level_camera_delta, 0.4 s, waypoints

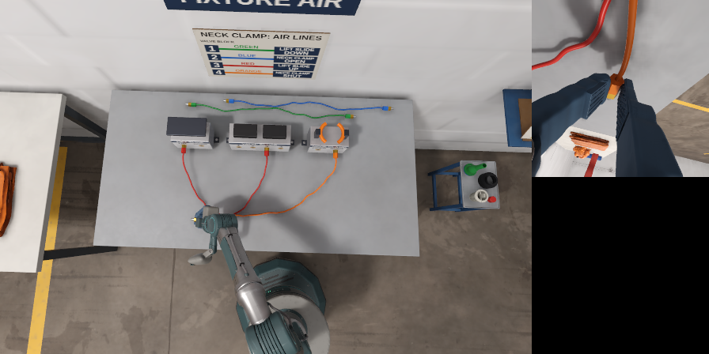R -254 1262 36, -49 87 6, -6 4 -100, 14. Base. Camera 1310, 0 99 17, 100 0 0

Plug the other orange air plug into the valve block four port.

R587460555499549500486 B500500500
